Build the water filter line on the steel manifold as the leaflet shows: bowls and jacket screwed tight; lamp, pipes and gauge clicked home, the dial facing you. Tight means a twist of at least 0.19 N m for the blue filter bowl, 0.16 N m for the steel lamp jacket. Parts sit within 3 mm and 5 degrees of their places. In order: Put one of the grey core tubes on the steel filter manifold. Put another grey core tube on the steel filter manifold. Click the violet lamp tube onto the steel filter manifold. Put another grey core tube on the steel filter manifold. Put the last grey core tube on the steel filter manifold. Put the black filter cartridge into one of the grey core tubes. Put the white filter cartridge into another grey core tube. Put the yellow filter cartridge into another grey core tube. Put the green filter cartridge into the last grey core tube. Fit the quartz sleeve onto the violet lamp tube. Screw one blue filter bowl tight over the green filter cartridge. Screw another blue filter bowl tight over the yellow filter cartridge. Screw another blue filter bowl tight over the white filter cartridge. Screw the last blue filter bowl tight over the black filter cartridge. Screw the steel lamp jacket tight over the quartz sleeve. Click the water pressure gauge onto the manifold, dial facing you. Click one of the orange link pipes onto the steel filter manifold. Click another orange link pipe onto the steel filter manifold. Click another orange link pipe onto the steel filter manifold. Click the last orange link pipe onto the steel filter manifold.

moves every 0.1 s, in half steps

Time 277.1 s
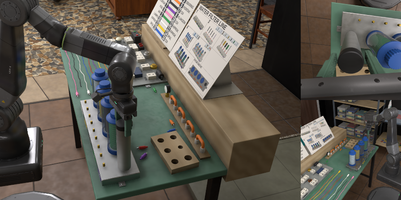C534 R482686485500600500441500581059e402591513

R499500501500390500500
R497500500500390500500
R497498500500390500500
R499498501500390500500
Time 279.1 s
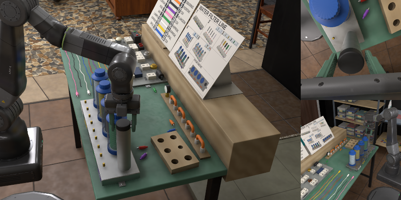C534 R482686485500600500600500510059e402591513

R499498501500390500500
R499498501500390500500
R499498501500392500500
R499498501500400500500
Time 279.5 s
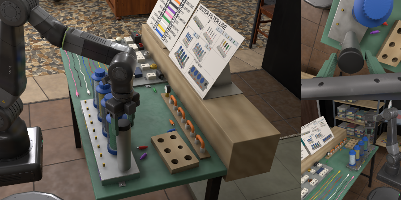C534 R482686485499600500559500580059e402591513

R499500501500436500500
hold
hold
R497498500500500500485
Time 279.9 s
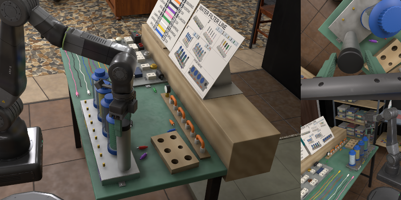C534 R482686486499600500535501594059e402591513

hold
hold
hold
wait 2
R499498501500508500495
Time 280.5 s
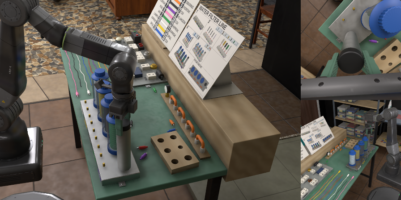C534 R482686485499600500534501594048e402591513

R499500501500548500500
R499500501499588499500
R499500501499606499500
R499500501500608500500
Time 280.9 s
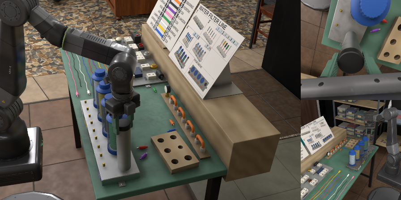C534 R482686485499600500579501561048e402591513

R499500501500608500500
R499500501500610500500
R499500501500610500500
R499500501500610500500
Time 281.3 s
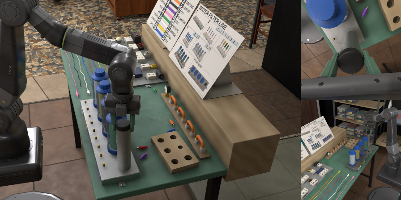C534 R482686485499600500599501483048e402591513

R499500501500610500500
R497500500500610500500
R497500500500610500500
R499500501500608500500
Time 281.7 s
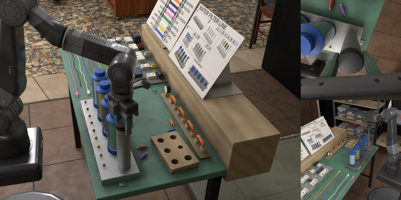C534 R482686485500600501553501415048e402591513

R499500501500608500500
R497500503500610500500
R497500503500610500500
R497500503500610500500
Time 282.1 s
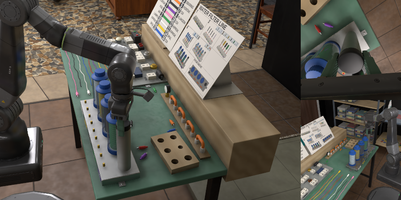C534 R482687485500600500473501404048e402591513

R497500503500610500500
R497500503500610500500
R497500503500608500500
R497500503500608500500
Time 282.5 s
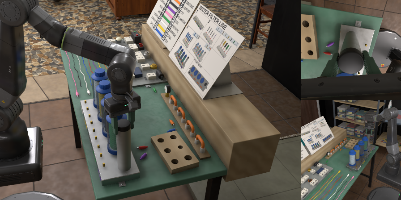C534 R482687485501600500410500456048e401591513

R497500503500610500500
R497500503500610500500
R497500503500610500500
R497500503500610500500
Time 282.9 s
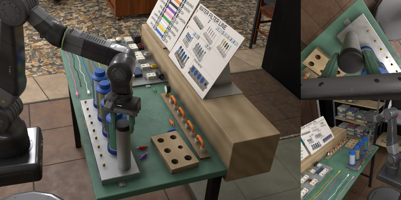C534 R482687485500600500407500537048e401591513

R499500501500608500500
R499500501500608500500
R499500501500610500500
R499500501500602500500
